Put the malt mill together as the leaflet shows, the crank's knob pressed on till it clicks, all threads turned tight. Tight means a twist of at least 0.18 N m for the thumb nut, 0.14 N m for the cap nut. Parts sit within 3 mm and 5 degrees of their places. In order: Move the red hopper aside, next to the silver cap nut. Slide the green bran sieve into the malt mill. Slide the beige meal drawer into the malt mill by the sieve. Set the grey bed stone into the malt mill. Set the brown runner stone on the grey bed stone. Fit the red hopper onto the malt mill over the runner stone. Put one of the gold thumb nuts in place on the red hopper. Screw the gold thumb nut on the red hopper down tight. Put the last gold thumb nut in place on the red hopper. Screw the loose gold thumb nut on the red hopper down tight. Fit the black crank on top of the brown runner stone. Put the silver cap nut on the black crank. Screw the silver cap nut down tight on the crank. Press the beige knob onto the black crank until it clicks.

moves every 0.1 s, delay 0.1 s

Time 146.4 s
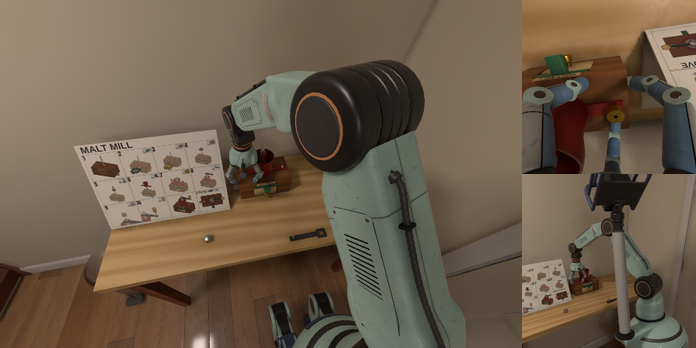C551 R489638359500600501410499544069t500462647i533519647m461533647e528531294

R498500487m506489499
R493500488m510487499
R488500492m515489498
R485501497m516491498
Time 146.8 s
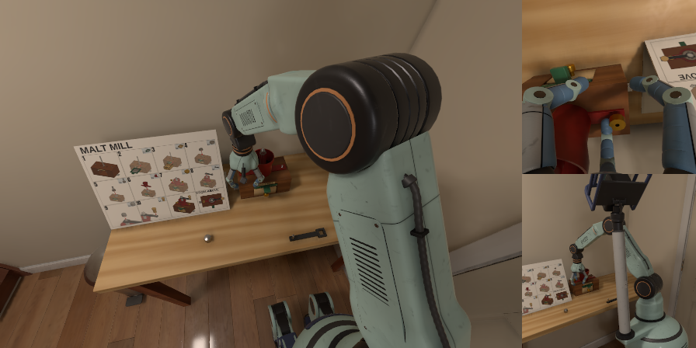C551 R488638354500600501411500545069t500462647i533519647m453517647e527529291

R486501502m514497498
R487501506m515504500
R490501510m510511501
R495501513m503515503
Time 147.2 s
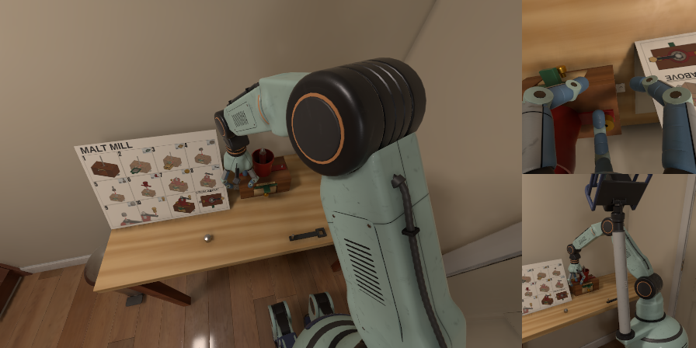C551 R484638355500600501411500546054t500462647i533519647m472501642e525531293

R501502514m495517504
R506503512m489517506
R510503510m483516506
R508503507m477513507
